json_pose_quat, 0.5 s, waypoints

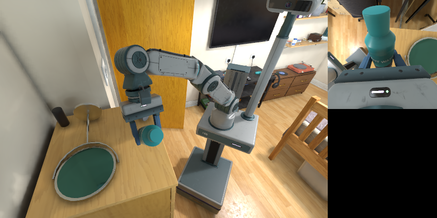R 654 -155 109, 23 28 -93, 82 -58 2, 57. Camera 902 44 481, -66 -38 -64, -48 88 -2
{"arm": {"position": [0.654, -0.155, 0.109], "rotation": [0.075, -0.872, -0.453, -0.170], "gripper": 0.057}}

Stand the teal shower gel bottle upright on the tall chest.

{"arm": {"position": [0.702, -0.133, 0.116], "rotation": [0.205, -0.773, -0.455, -0.392], "gripper": 0.047}}
